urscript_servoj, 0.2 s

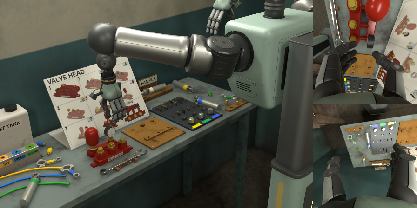R joints 151 36 -132 110 -75 43 62, 476 -241 396, 0 0 -100, 0 100 0, 126, tips 0 -75 145, 23 74 147, 0 74 147, -23 74 147. L joints 109 50 -122 96 -73 12 -41, 528 343 136, -5 0 -100, 99 8 -5, 37, tips 0 28 145, 23 -27 147, 0 -27 146, -23 -27 146. Torso joints 784. Base. Camera -693 1105 873, 70 -57 -43, -64 -77 -3
servoj([2.6383, 0.6227, -2.3059, 1.9187, -1.3058, 0.7569, 1.0787]) # right
rq_move(0) # right
set_thumb([0.000, -0.075, 0.145]) # right
set_index([0.023, 0.074, 0.147]) # right
set_middle([0.000, 0.074, 0.147]) # right
set_ring([-0.023, 0.074, 0.147]) # right
servoj([1.8945, 0.8677, -2.1325, 1.6780, -1.2784, 0.2057, -0.7128]) # left
rq_move(180) # left
set_thumb([0.000, 0.028, 0.145]) # left
set_index([0.023, -0.027, 0.147]) # left
set_middle([0.000, -0.027, 0.146]) # left
set_ring([-0.023, -0.027, 0.146]) # left
set_torso([0.784])
set_base([0.000, 0.000, 0.0000])

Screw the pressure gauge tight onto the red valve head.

servoj([2.6393, 0.6232, -2.3057, 1.9195, -1.3062, 0.7569, 1.0789]) # right
servoj([1.9771, 0.9263, -2.1109, 1.8704, -1.3195, 0.1865, -0.5880]) # left
rq_move(142) # left
set_thumb([0.000, 0.039, 0.145]) # left
set_index([0.023, -0.037, 0.147]) # left
set_middle([0.000, -0.037, 0.146]) # left
set_ring([-0.023, -0.038, 0.146]) # left
set_base([0.000, 0.000, -0.0001])
